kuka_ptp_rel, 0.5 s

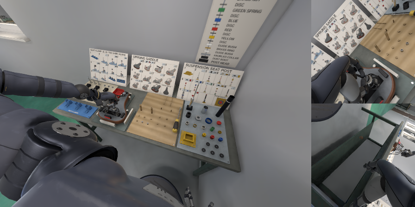R joints -50 12 -5 100 125 -31 135, 230 -164 702, 95 -2 -30, -5 98 -22, 96, tips 15 -12 123, 21 106 124, 4 106 125, -13 107 122, -28 104 102. L joints 32 112 -75 117 82 -10 10, 344 505 923, -1 0 -100, -100 9 1, 0, tips 17 -35 106, 20 -55 108, 6 -45 63, -10 -42 56, -22 -42 51. Torso joints 739. Head 32 49. Camera 118 41 1447, 56 35 -75, 52 -85 0

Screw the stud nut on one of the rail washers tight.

R: PTP_REL {A1 0.14, A2 -0.05, A3 0.02, A4 -0.24, A5 0.03, A6 -0.10, A7 -0.06}
L: PTP_REL {A1 24.16, A2 -3.27, A3 -15.16, A4 -6.43, A5 33.53, A6 -15.69, A7 -50.98}
L: GRIP(0.3)
SET_torso({t1 0.9})
